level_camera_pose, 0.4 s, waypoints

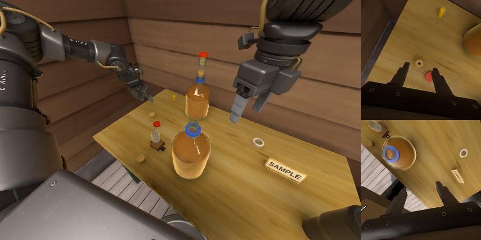R 163 192 225, 0 100 1, 88 -1 47, 70. L -196 409 590, 15 92 37, 93 0 -37, 55. Base. Camera 1328, 0 70 72, 100 0 0
R541548306500600501588499547070 L451602398515592537593500463055 B500500500

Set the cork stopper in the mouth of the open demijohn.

L452628400519586547593500463055
